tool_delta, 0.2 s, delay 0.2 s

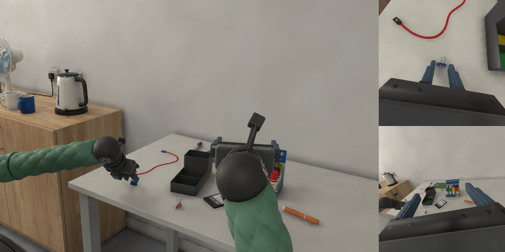R 135 271 728, 19 7 98, 98 -2 -19, 110. L -199 575 1151, 26 77 59, 91 0 -41, 31. Base. Camera 1339, 1 30 95, 100 -3 0

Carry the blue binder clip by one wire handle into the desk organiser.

R500500500 L500500500500500500470 B500500500
